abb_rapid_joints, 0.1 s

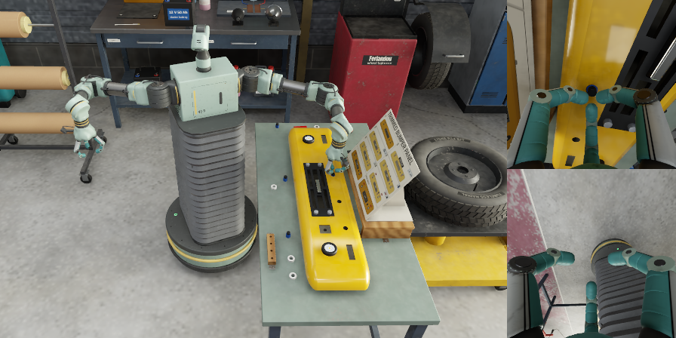R joints 99 137 -86 128 -135 128 -2, 62 -560 128, 0 0 -100, -61 79 0, 54, tips 0 -35 136, 30 17 136, -30 17 136. L joints 81 60 -80 83 -131 112 -79, 515 441 85, 0 0 -100, 42 -91 0, 13, tips 0 16 132, 12 -7 132, -12 -6 132. Torso joints 323. Base. Camera 1784 -462 1382, -70 29 -65, 36 93 2
T_ROB_R: MoveAbsJ [99.2,137.0,-86.2,128.3,-134.9,127.9,-2.3], vmax, fine, tool0;
T_ROB_R: g_MoveTo 54.1;
T_ROB_R: Set_thumb [0.0,-35.3,136.2];
T_ROB_R: Set_index [30.4,17.2,135.8];
T_ROB_R: Set_middle [-30.2,17.3,135.6];
T_ROB_L: MoveAbsJ [81.1,60.3,-79.9,83.1,-131.1,111.9,-79.2], vmax, fine, tool0;
T_ROB_L: g_MoveTo 12.7;
T_ROB_L: Set_thumb [0.0,16.0,131.7];
T_ROB_L: Set_index [12.1,-6.7,131.8];
T_ROB_L: Set_middle [-11.6,-6.4,132.0];
Set_torso [323.2];
Set_base [0.0,0.0,0.0];

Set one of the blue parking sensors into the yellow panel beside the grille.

T_ROB_R: g_MoveTo 54.5;
T_ROB_R: Set_thumb [0.0,-36.0,136.2];
T_ROB_R: Set_index [30.4,16.7,136.0];
T_ROB_R: Set_middle [-30.6,16.8,135.7];
T_ROB_L: MoveAbsJ [87.1,64.7,-80.7,91.9,-131.4,119.2,-78.5], vmax, fine, tool0;
T_ROB_L: g_MoveTo 22.6;
T_ROB_L: Set_thumb [0.0,20.2,131.9];
T_ROB_L: Set_index [16.3,-9.2,131.9];
T_ROB_L: Set_middle [-16.6,-9.9,132.0];
Set_base [-0.1,0.0,0.0];
